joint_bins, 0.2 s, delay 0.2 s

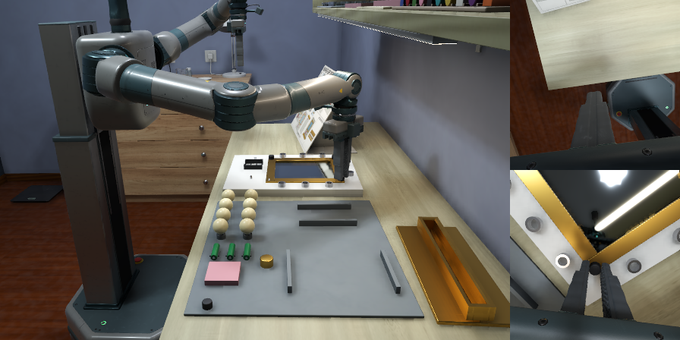R joints 81 31 -80 71 81 -93 84, 736 -240 48, 0 0 -100, 70 71 0, 18. L joints 120 67 -87 128 -61 106 -114, 403 339 301, 0 0 -100, 0 -100 0, 0. Torso joints 637. Base. Camera 557 -1406 512, -6 93 -36, 100 5 -3

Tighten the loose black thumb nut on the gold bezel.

129 128 126 128 129 128 149 24 128 128 128 128 128 128 128 0 127 128 128 128
